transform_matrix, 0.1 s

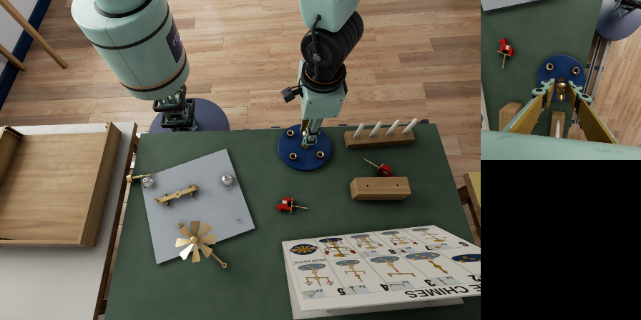R 586 -396 895, 0 0 -100, -6 100 0, 35. Camera 466 -801 1602, -10 41 -91, 99 3 -10
matrix: -0.998 -0.060 0.002 0.586 -0.060 0.998 -0.004 -0.396 -0.002 -0.004 -1.000 0.895; gripper: 0.035

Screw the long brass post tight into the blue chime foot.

matrix: -0.919 -0.394 0.003 0.586 -0.394 0.919 -0.003 -0.396 -0.002 -0.004 -1.000 0.895
